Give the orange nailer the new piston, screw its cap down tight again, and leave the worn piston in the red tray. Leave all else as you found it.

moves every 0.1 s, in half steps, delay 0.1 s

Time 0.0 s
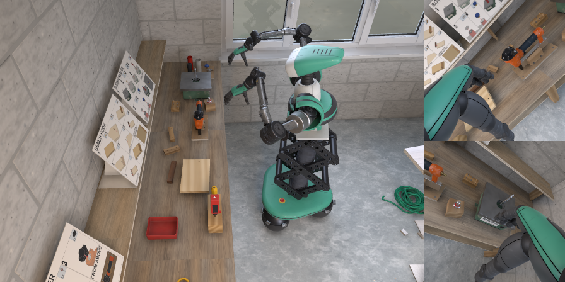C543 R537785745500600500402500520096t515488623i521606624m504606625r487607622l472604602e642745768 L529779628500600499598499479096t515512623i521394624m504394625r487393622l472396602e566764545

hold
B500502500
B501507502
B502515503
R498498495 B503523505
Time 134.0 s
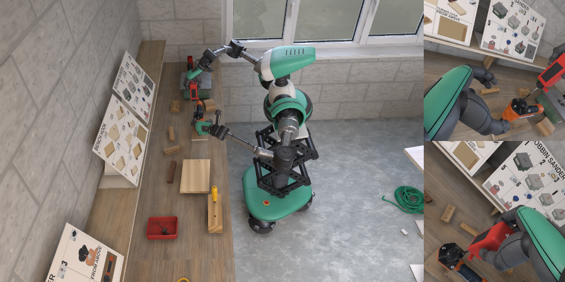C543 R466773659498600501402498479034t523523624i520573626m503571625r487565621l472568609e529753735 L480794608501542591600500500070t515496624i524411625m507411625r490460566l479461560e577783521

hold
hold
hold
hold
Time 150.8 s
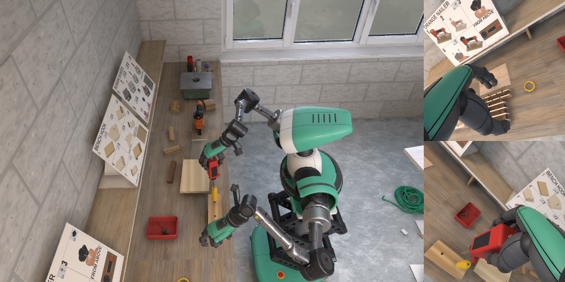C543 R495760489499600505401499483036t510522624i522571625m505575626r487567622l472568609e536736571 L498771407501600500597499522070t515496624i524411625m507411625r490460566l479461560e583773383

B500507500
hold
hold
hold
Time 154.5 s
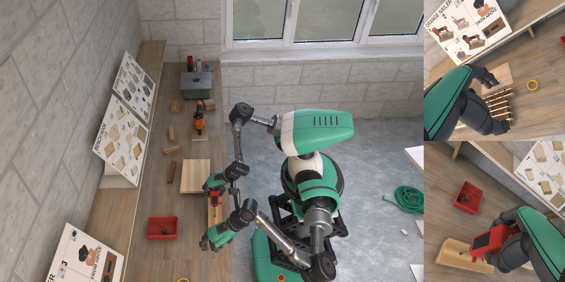C543 R495803486498600505402497519036t510522624i522571625m505575626r487567622l472568609e528749564 L498771405501600500597499522070t515496624i524411625m507411625r490460566l479461560e583773381

R502530501e495512497
R501538498e493516496
R503546499e493516496
R502548501
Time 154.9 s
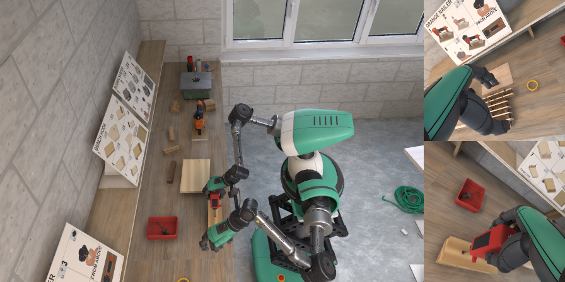C543 R495811485498600505402497518036t510522624i522571625m505575626r487566622l472568609e527752563 L498771405501600500597499522070t515496624i524411625m507411625r490460566l479461560e583773381

R502542501
R502534501
R503516499
R502504501
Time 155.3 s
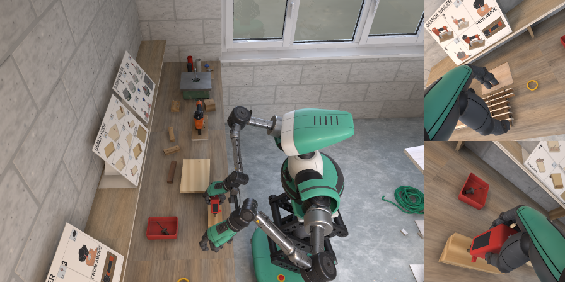C543 R495818486498600505402497518036t510522624i522571625m505575626r487566622l472568609e526755562 L498771405501600500597499522070t515496624i524411625m507411625r490460566l479461560e583773381

hold
hold
hold
R500498500t502521495i498488497m500492498r501497499
Rt500501500i500499500m500499500r500499500
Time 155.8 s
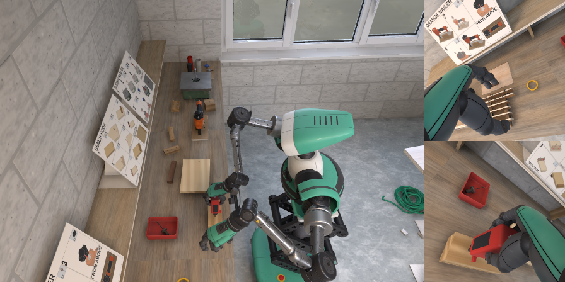C543 R495819486498600505402497518036t510522624i522571625m505575626r487566622l472568609e526755562 L498771405501600500597499522070t515496624i524411625m507411625r490460566l479461560e583773381

Rt500499500i500501500m500501500r500501500l500501500
Rt500499500i500502500m500502500r500502500l500502500
R502498501i500502500m500502500r500503500l500503500
Rt500499500i500502500m500503500r500504500l500504500
Rt502492500i500508500m500508500r500514500l501511500
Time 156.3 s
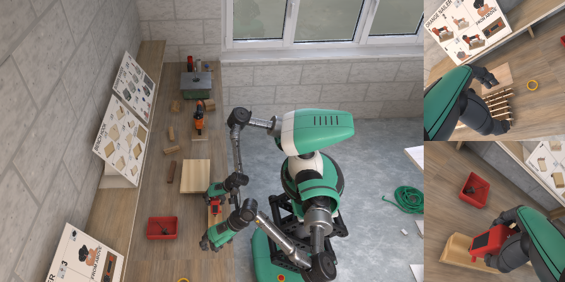C543 R495819486498600505402497518041t511519624i522574626m505578626r487568622l472570609e526755562 L498771405501600500597499522070t515496624i524411625m507411625r490460566l479461560e583773381

Rt503489500i499512500m499511499r501515500l500516500
Rt503491500i499508500m499506499r501513500
Rt502496500m499501499r501505500
Rm500497500
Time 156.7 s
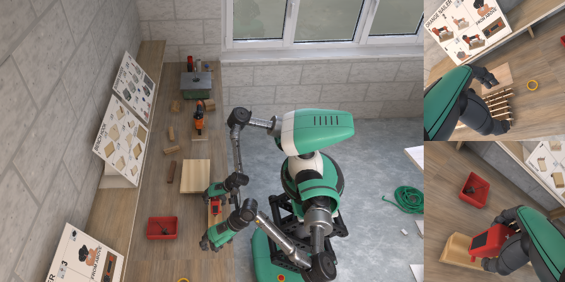C543 R495819486498600505402497518061t513510624i522584626m504587625r487583622l472586609e526755562 L498771405501600500597499522070t515496624i524411625m507411625r490460566l479461560e583773381

Rt501500500
R500492500
R500480500
R500456500
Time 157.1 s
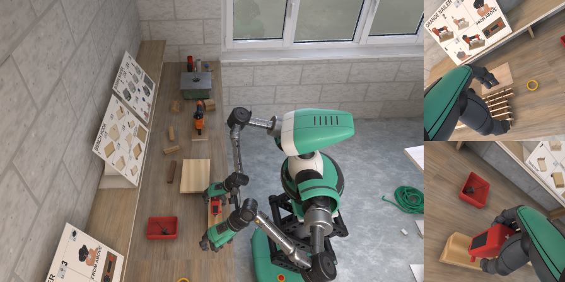C543 R495819486498600505402497518060t514509624i521584626m504585625r488585622l472587609e526755562 L498771405501600500597499522070t515496624i524411625m507411625r490460566l479461560e583773381

R500430500
R504408500e517460507
R516396500e522452505
R536400501
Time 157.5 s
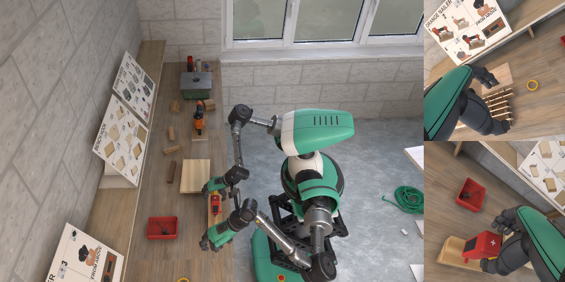C543 R495807486498600505402497518060t515509624i521584626m504584625r488585622l472587609e528750564 L498771405501600500597499522070t515496624i524411625m507411625r490460566l479461560e583773381

R554414502
R555436503
R545460502
R526480503
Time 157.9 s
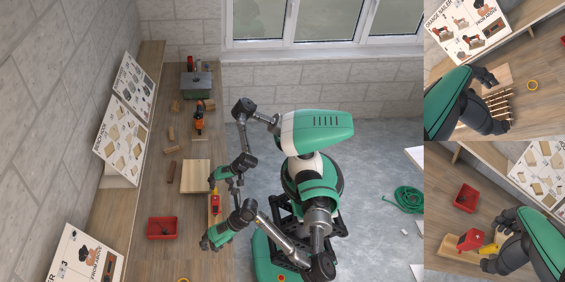C543 R506788486497600505402497518060t515509624i521584626m504584625r488585622l472587609e533742565 L498771405500600500597500522070t515496624i524411625m507411625r490460566l479461560e583773381

R509492500
hold
hold
hold
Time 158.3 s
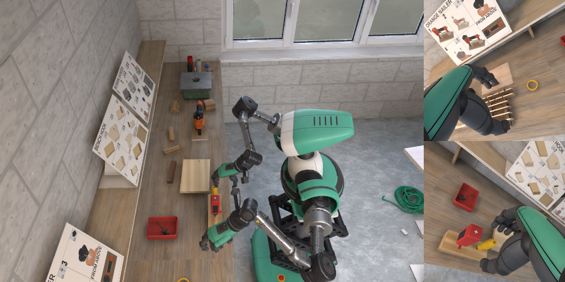C543 R508787486498600505402497518060t515509624i521584626m504584625r488585622l472587609e533741565 L498771405501600500597499522070t515496624i524411625m507411625r490460566l479461560e583773381

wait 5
R502500501
hold
hold
R500500500
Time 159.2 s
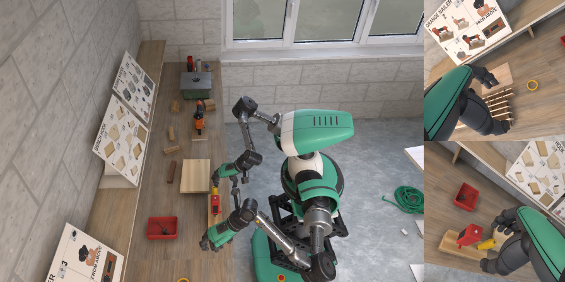C543 R508787486498600505402497518060t515509624i521584626m504584625r488585622l472587609e533741565 L498771405501600500597499522070t515496624i524411625m507411625r490460566l479461560e583773381

hold
hold
hold
hold
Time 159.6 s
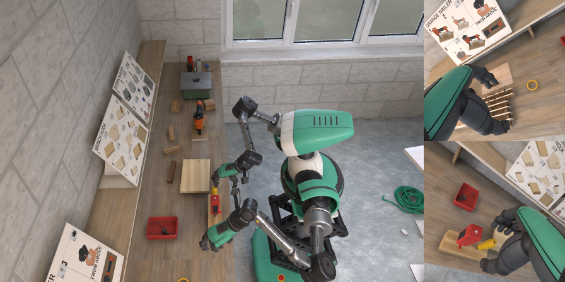C543 R508787486498600505402497518060t515509624i521584626m504584625r488585622l472587609e533741565 L498771405501600500597499522070t515496624i524411625m507411625r490460566l479461560e583773381

hold
hold
hold
hold
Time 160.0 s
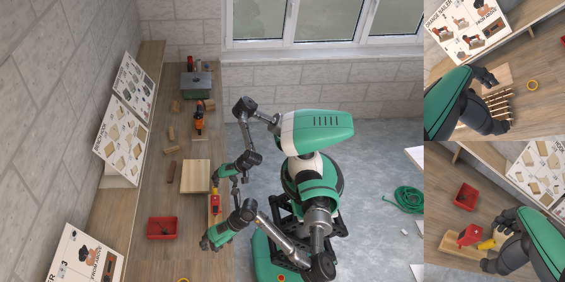C543 R508787486498600505402497518060t515509624i521584626m504584625r488585622l472587609e533741565 L498771405501600500597499522070t515496624i524411625m507411625r490460566l479461560e583773381

done
